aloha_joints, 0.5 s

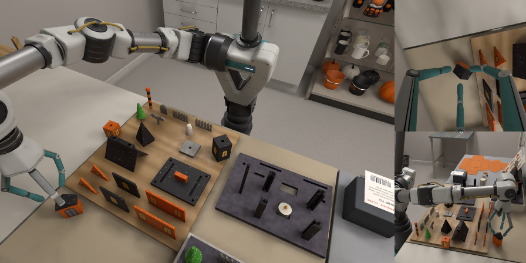R joints 129 26 -117 40 -65 97 52, 774 -248 106, 0 0 -100, -75 67 0, 48, tips 0 -30 200, 27 16 200, -26 15 199. Torso joints 166. Base. Camera 859 198 651, -60 -30 -74, -46 89 1
[2.251, 0.448, -2.042, 0.692, -1.126, 1.690, 0.908, 0.27, 0.000, -0.030, 0.200, 0.027, 0.016, 0.200, -0.026, 0.015, 0.199, 0.166, 0.000, 0.000, 0.000]

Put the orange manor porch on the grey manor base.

[2.226, 0.450, -2.040, 0.707, -1.131, 1.661, 0.920, 0.27, 0.000, -0.030, 0.200, 0.027, 0.015, 0.200, -0.026, 0.015, 0.199, 0.166, 0.000, 0.000, 0.000]
